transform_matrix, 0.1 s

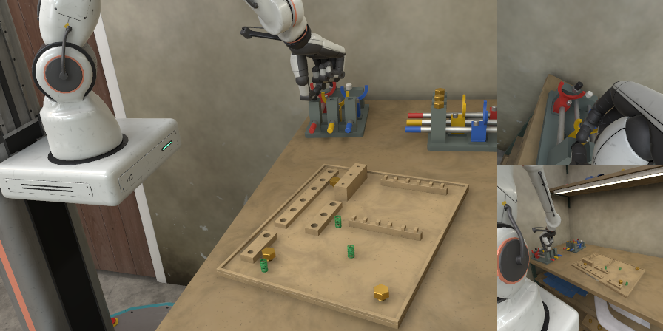R 461 406 100, 2 6 -100, 29 96 6, 0, tips 25 52 154, 26 78 157, 10 63 92, -14 60 83, -30 58 75. Base. Camera 798 -847 541, -36 83 -42, 93 34 -13
matrix: -0.957 0.289 0.021 0.461 0.290 0.955 0.057 0.406 -0.003 0.061 -0.998 0.100; gripper: 0.000; thumb: 0.025 0.052 0.154; index: 0.026 0.078 0.157; middle: 0.010 0.063 0.092; ring: -0.014 0.060 0.083; little: -0.030 0.058 0.075
base: 0.000 0.000 0.000

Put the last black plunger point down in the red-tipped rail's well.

matrix: -0.957 0.289 0.022 0.462 0.290 0.955 0.058 0.406 -0.004 0.062 -0.998 0.097; thumb: 0.025 0.055 0.153; index: 0.027 0.076 0.156; middle: 0.009 0.063 0.093; ring: -0.014 0.060 0.082
